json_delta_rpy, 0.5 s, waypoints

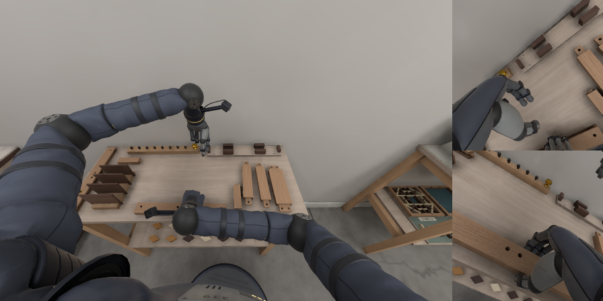R 335 214 17, -3 17 -98, 98 19 0, 39, tips 15 18 124, 21 72 126, 4 73 125, -12 73 122, -27 73 109. L 506 184 183, -47 -10 -88, -85 -19 48, 34, tips 15 -22 125, 24 -71 125, 6 -71 125, -10 -40 66, -21 -39 59. Base. Head 12 47. Camera 128 17 617, 67 14 -73, 21 -98 0

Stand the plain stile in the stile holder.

{"right": {"position": {"x": 0.1, "y": -0.4, "z": 13.9}, "rotation": {"roll": 0.0, "pitch": -0.2, "yaw": 0.0}, "grip": 0.22, "thumb": {"thumb_x": 2.2, "thumb_y": 30.3, "thumb_z": -8.1}, "index": {"index_x": -0.3, "index_y": -15.7, "index_z": -4.2}, "middle": {"middle_x": 0.2, "middle_y": -8.1, "middle_z": -2.4}, "ring": {"ring_x": -0.1, "ring_y": -4.9, "ring_z": -0.7}, "little": {"little_x": 0.0, "little_y": -2.8, "little_z": 0.0}}, "left": {"position": {"x": 0.0, "y": 0.1, "z": 0.0}, "thumb": {"thumb_x": -0.2, "thumb_y": 0.6, "thumb_z": -0.1}, "index": {"index_x": 0.0, "index_y": -0.1, "index_z": 0.3}, "middle": {"middle_x": 0.0, "middle_y": -0.5, "middle_z": 0.3}, "ring": {"ring_x": 0.0, "ring_y": 0.0, "ring_z": -0.3}, "little": {"little_x": -0.6, "little_y": 0.0, "little_z": 0.3}}, "head": {"pan": 0.1, "tilt": 0.0}}
